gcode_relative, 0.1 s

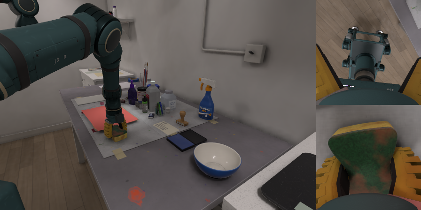R 634 -168 19, 0 0 -100, 81 -59 0, 49. L 516 49 327, 0 0 -100, 0 -100 0, 87. Camera -16 -501 427, 91 19 -36, 21 -98 0

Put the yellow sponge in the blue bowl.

T1 G91 G1 X-9.4 Y-0.1 Z5.6 A0.0 B0.0 C0.0 S45.7
